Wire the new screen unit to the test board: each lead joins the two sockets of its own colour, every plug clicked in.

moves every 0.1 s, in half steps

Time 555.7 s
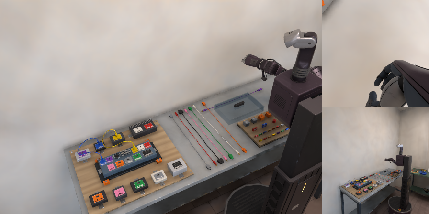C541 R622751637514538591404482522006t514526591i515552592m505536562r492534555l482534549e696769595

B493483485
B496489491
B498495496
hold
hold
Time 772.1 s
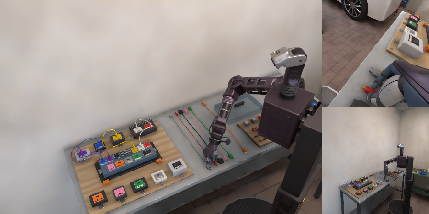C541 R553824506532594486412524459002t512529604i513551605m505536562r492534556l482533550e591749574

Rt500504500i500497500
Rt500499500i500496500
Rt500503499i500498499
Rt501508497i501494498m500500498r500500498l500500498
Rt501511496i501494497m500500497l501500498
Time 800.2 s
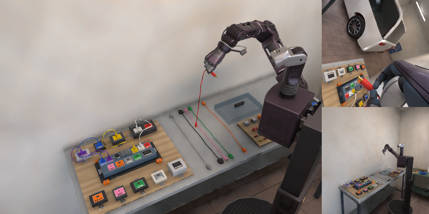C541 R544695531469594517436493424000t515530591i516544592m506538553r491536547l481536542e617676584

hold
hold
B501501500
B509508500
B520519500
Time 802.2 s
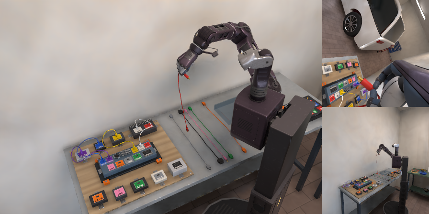C541 R513695530469594517436493424000t515530591i516544592m506538553r491536547l481536542e587676583

R462478475
R443468463
R436464458t500507497
R443466463t501508496i502493496
R455472471t501509495i502492495
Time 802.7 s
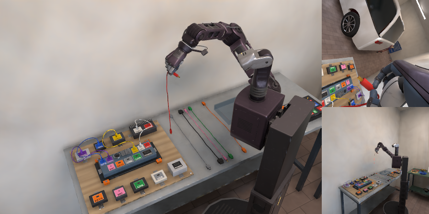C541 R500687522470594517436493424000t515530591i519544592m506538553r491536547l481536542e575672574

R475484481t501510495i501490494
Ri499492494
Rt501506497i501494496
hold
hold
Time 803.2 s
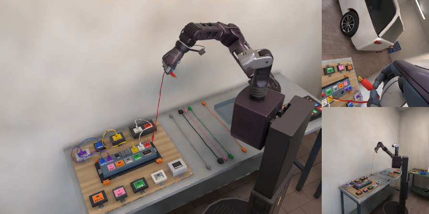C541 R498686521469594517436493424000t514530591i516544592m506538553r491536547l481536542e572671571

hold
hold
R502500501
hold
hold
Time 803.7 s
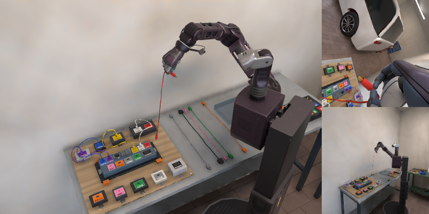C541 R498686521469594517436493424000t514530591i516544592m506538553r491536547l481536542e572671571

hold
hold
hold
hold
hold
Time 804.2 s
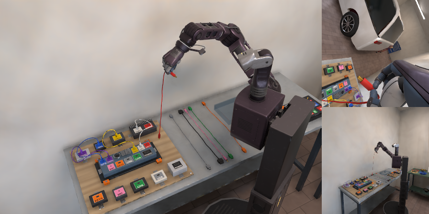C541 R498686521469594517436493424000t514530591i516544592m506538553r491536547l481536542e572671571

hold
hold
hold
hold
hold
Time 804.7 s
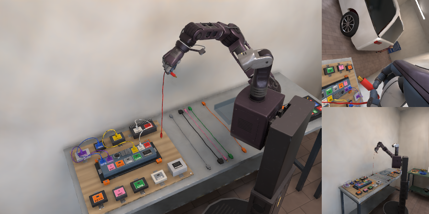C541 R498686521469594517436493424000t514530591i516544592m506538553r491536547l481536542e572671571

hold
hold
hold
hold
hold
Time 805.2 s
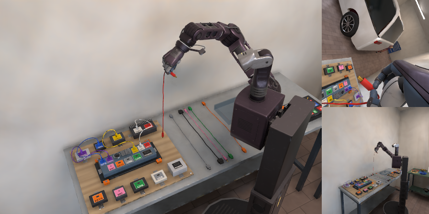C541 R498686521469594517436493424000t514530591i516544592m506538553r491536547l481536542e572671571

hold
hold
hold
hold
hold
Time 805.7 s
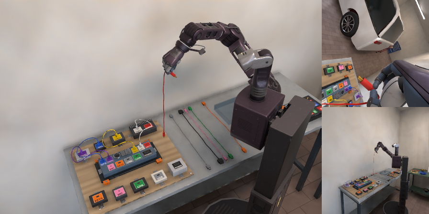C541 R498686521469594517436493424000t514530591i516544592m506538553r491536547l481536542e572671571

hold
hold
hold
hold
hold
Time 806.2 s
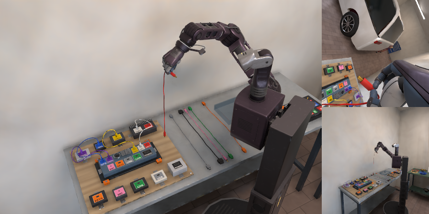C541 R498686521469594517436493424000t514530591i516544592m506538553r491536547l481536542e572671571

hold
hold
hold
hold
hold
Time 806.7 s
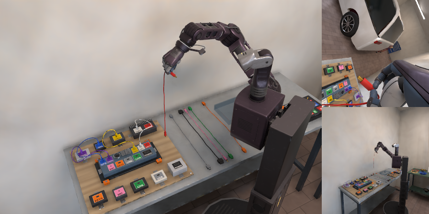C541 R498686521469594517436493424000t514530591i516544592m506538553r491536547l481536542e572671571

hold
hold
R511498504
R521494507e522492509
R523502507
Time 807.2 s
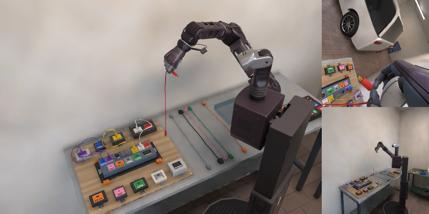C541 R500685522469594517436493424000t514530591i516544592m506538553r491536547l481536542e574671572

R515514505
R506532502
R500544500
R506550502
R513550504
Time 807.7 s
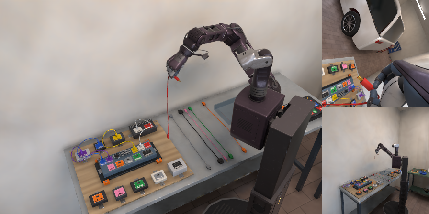C541 R502694523469594517436493424000t514530591i516544592m506538553r491536547l481536542e576673576

R515550505
R513550504
R506550502e508512513
R499550497
R493550496
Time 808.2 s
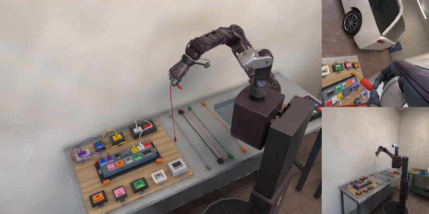C541 R504706524469594517436493424000t514530591i516544592m506538553r491536547l481536542e578677580

R492550493
R495550496
R498550499
R501548509
R504544520
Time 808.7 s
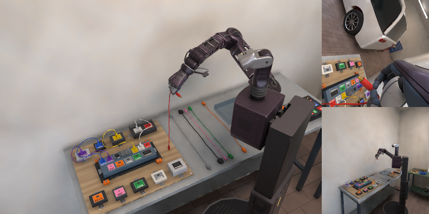C541 R503717524469594517436493424000t514530591i516544592m506538553r491536547l481536542e576682582

R508538540
R511532556
R513532565505502504500e542526532
R514536568510502507500e547522530
R514540568517502514500
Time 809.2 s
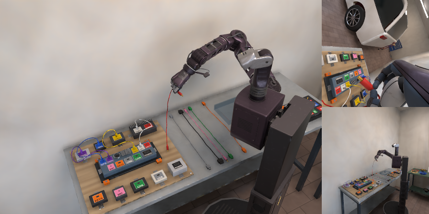C541 R506726539466592522435494424000t514530591i516544592m506538553r491536547l481536542e584689590

R514544568520504517500
R515544570522504517500
R516542574522504517500
R518538581522504517500
R518536588520504517500
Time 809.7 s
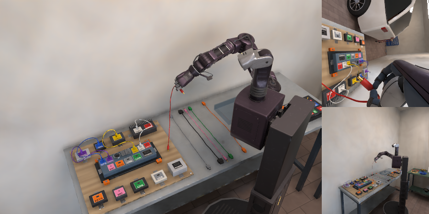C541 R509736558454580538434497425000t514530591i516544592m506538553r491536547l481536542e597698596

R518540588520502515500
R517546583520502515500
R514562574520504515500
R511578564520504517500
R501592551520504517500
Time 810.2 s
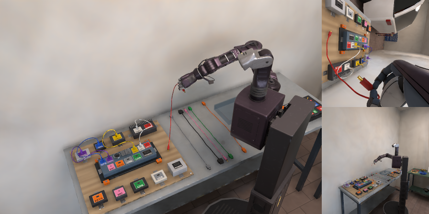C541 R513750578445566551432501427000t514530591i516544592m506538553r491536547l481536542e611711599

R486596536520502517500
R453590516518502514500
R422576500515502511500t501507497e429572492
R399564486511502510500t501508496i501492495e406560486
R393552480511502510500t501510495
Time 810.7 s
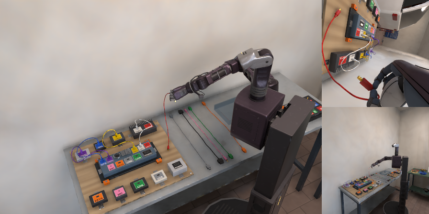C541 R497769581440553560431503428000t514530591i517544592m506538553r491536547l481536542e601729598

R390548477510502509500t501511495i501490494
R390544477510502509500t502512494i501489493
R390544477510502509500t502513493i501488492
R390546477510502507500i502488491
R400556478510500507500
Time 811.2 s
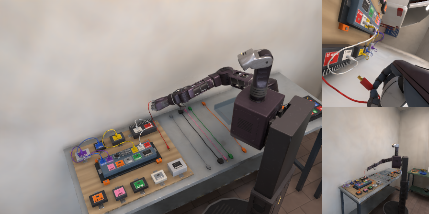C541 R471781576438544565429504430000t514531591i516544592m506538553r491536547l481536542e577742588

R414566481508500507500
R447572487
R477566493
R494544498
R500518500t502510495i502491494
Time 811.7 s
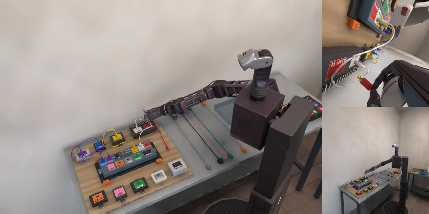C541 R462795575437541566429504430000t514531591i516544592m506538553r491536547l481536542e568755576

Rt501507497i501493496
hold
hold
hold
hold
R499498497
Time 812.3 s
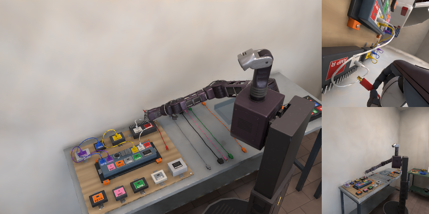C541 R462795575437541566429504430000t514530591i516544593m506538553r491536547l481536542e568755575

hold
hold
R500500500
hold
hold
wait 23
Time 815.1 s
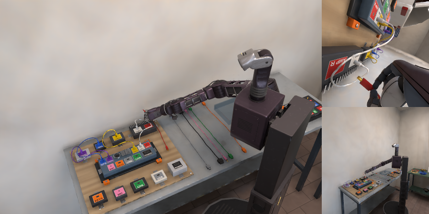C541 R462795575437541566429504430000t514530591i516544593m506538553r491536547l481536542e568755575

hold
hold
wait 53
R495522503499500502500
R491544510
R488556511499500502500
